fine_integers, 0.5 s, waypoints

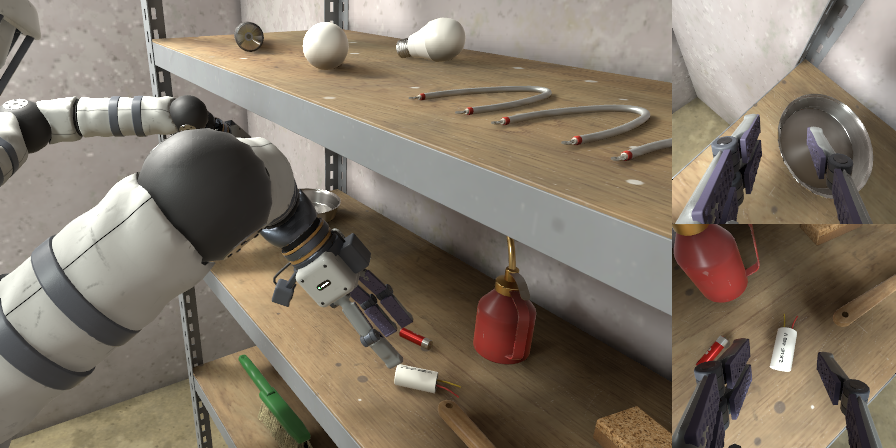R 521 -153 76, 50 -40 -77, -64 -77 -2, 62. L 612 424 102, 69 26 -67, 57 -76 30, 44. Camera 149 -626 498, 48 78 -41, 85 -52 0
52051,-15322,7641,26022,-9514,9471,6202,61188,42400,10246,26434,10714,12648,4353

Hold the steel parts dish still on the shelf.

52081,-15301,7589,26026,-9510,9463,6202,63858,42537,3895,26435,11727,12258,4354
